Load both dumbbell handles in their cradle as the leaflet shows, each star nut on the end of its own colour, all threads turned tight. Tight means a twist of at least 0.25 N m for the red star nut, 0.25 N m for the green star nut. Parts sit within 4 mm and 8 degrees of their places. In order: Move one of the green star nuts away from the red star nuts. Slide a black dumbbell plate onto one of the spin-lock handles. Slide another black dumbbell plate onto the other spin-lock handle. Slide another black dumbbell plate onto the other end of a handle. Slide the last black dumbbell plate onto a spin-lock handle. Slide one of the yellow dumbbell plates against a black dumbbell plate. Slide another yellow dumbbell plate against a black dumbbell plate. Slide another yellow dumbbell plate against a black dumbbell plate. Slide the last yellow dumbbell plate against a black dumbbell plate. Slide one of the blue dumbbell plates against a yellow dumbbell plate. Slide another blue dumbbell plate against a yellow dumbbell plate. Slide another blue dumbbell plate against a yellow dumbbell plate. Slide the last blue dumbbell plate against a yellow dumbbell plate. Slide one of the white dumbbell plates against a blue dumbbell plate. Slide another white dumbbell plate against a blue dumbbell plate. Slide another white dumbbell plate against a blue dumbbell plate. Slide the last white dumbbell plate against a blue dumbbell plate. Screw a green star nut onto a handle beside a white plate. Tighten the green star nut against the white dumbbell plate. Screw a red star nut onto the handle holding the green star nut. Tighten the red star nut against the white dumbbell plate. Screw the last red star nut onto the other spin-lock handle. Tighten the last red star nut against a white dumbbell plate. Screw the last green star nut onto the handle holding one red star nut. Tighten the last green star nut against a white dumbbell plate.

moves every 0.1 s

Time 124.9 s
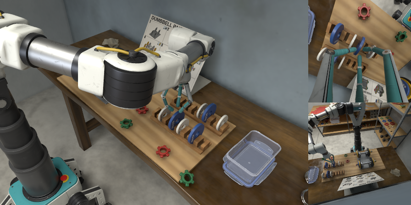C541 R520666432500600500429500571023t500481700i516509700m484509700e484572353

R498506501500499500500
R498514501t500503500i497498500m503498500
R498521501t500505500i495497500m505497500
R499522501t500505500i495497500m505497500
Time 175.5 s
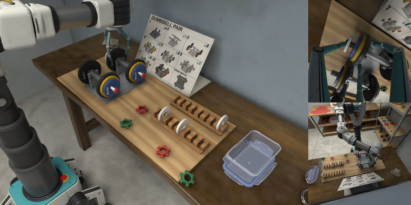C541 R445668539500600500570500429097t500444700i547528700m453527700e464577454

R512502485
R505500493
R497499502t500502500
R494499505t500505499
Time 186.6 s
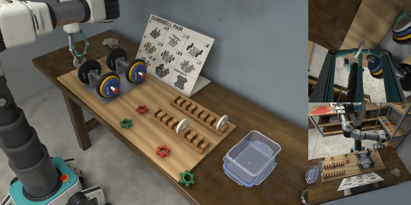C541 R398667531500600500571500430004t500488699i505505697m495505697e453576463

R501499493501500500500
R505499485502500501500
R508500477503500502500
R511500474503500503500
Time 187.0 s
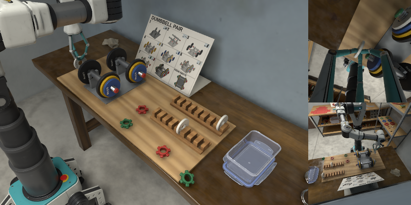C541 R400668528499600502571502430004t500488699i505505697m495505697e457576460

R511500476
R510500481
R509499486
R508499489
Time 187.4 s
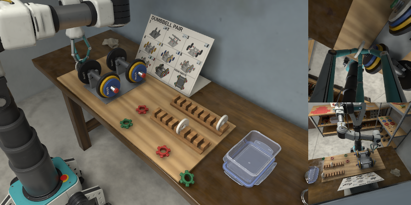C541 R403668521497600504571505430004t500488699i505505697m495505697e463577454

R509499489
R509499489500500500500
R507499491t500509497i494494497m506494497
R505497494t500502499i503499500m497499500
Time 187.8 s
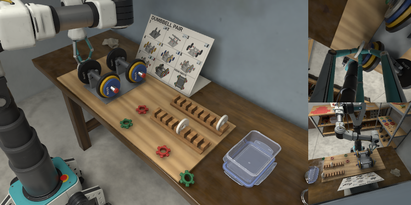C541 R407668518497600504571505430005t500488699i505505697m495505697e467576450

R502490496t500497501i508502502m492503502
R501483498t500497500i509504502m491504502
R500476499499500499500t500492500i514507502m486508502
R500473499498500497500t500486500i517510501m483510501
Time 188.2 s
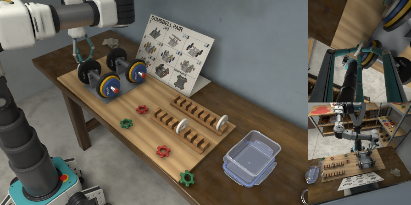C541 R407664517497600504571505430022t500482699i515508699m485508699e468574450

R500476498497500497500t500484500i516509500m484510500
R502481495497500497500t500485500i513508500m487508500
R505488493t500486500i511507500m489507500
R508493491t500485500i512507500m488507500
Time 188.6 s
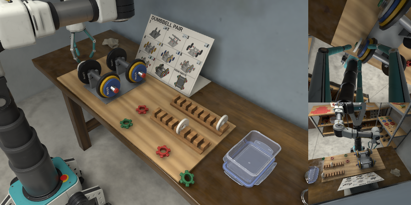C541 R408658516500600501571501430066t500461699i534520700m466520699e467570450

R509496490t500484500i513508500m487508500
R509498489
R508501489t500495500i505503500m495503500
R508504490
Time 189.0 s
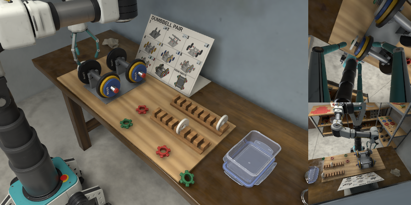C541 R412657513500600501571500430096t500445700i547527700m453527699e470569447

R506512492
R504521495
R502528497
R501530497
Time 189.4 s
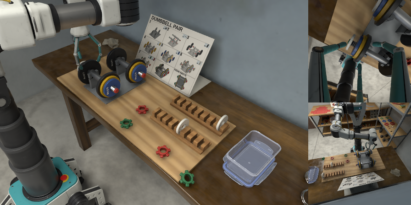C541 R414663511500600501571500430096t500445700i547527700m453528699e471572445

R504523494
R508514490
R512506487t500501500
R512502486
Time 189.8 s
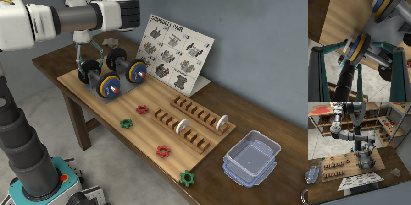C541 R416669508500600501571500430097t500444699i547527700m453528699e473575443

R505500493t500502500
R497499502
R494499505t500504500
Rt500504500
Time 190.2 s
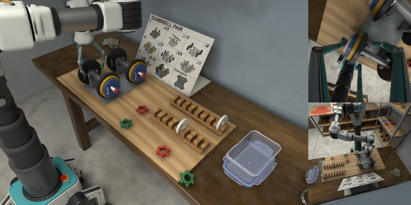C541 R417669507500600501571500430096t500445699i547527700m453528699e473575442

hold
R498499501t500499500
hold
hold
hold
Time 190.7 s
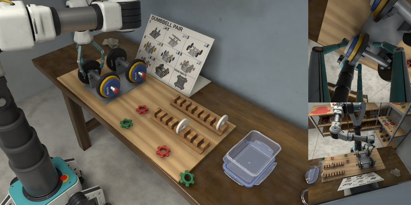C541 R417669508500600500571500430096t500445699i547527700m453528699e473575442

R499489500
R499477499500501500500
R503463498500503500500
R508456494499506500500t500503500i498499500m502498500e510474489
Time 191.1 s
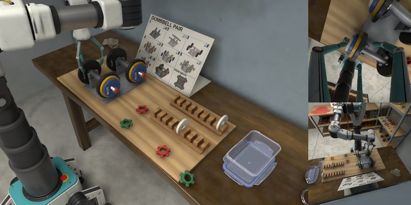C541 R417662507500600501570500429096t500445699i547527700m453528699e474573442

R521460489500513500500t500508500i493496500m507495500
R534470481499522500500t500512500i490494500m510494500
R551483473500532500500t500512500i490494500m511494500
R564492466499539500500t500512500i490494500m510494500
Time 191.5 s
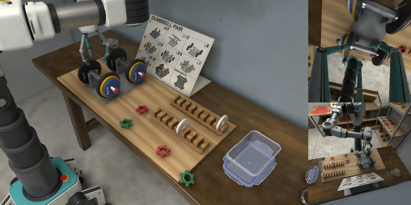C541 R429653502500600501551500414069t500460699i536521700m464520699e480566433

R573496461500544500500t500512500i490494500m510494500
R576498459499546500500t500512500i489494500m510494500
R577499458500547500500t500512500i489494500m510494500e519497430
R577499458499548500500t500512500i489494500m511494500
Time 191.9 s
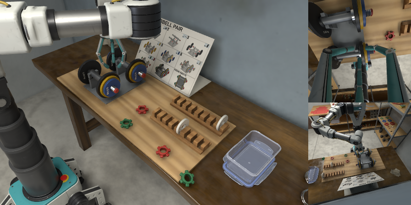C541 R453653489500600501503501400037t500476700i522513700m477513699e488565412

R578499459499548499500t500501500i499499500m501500500
R578499459499548499500t500505499i493496498m507496498
R578499459500548499500t500503500i497498500m502499500
R577499458500548500500t500504500i496498500m503498500
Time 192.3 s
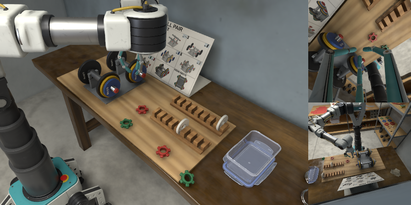C541 R478653477500600500452500412024t500482699i516509699m483510699e491565392

R577499458500548500500e499499454
R578498458499548500500t500506498i492495497m508495497e497499458
R578498458499548499500t500501500i499499500m501499500e497498467
R578498458500548499500t500502500i498498500m502499500
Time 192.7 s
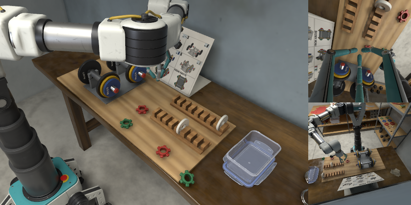C541 R503653464499600500415499448017t500485699i512507698m487507698e491565378

R578499458500548499500t500497501i504502502m498502502
R579498458500548499500m499501501
R578498459500547499500
R577498458499547499500
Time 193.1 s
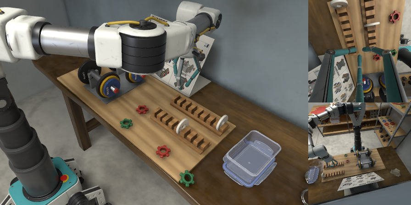C541 R529653451499600500400499497021t500483699i515508700m485509699e490565372

R577499458499548499500
R577500458499548499500
R573505461500545499500
R567513464500541499500
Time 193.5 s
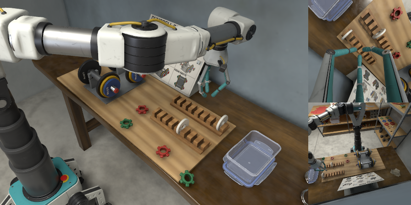C541 R553654439499600500412499547021t500483699i515508700m485509699e490567375

R554528470500533498500
R540539478500525498500
R524543486499516498500
R512538493
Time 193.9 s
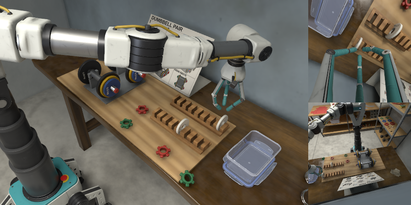C541 R567665432499600500428499569021t500483699i515508700m485509699e490574386

R503526497
hold
R498504499
hold
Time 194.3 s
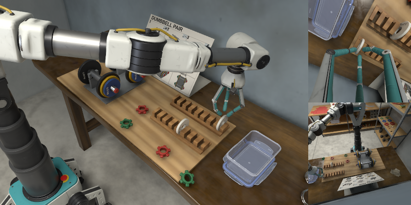C541 R568671432500600500429500570021t500483699i515508700m485509699e490578389

hold
hold
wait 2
R496497500
hold
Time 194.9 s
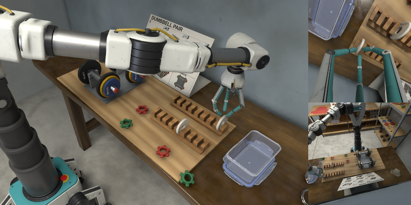C541 R568671432500600500429500570021t500483699i515508700m485509699e490578389

R496496500
hold
hold
hold
R497506499
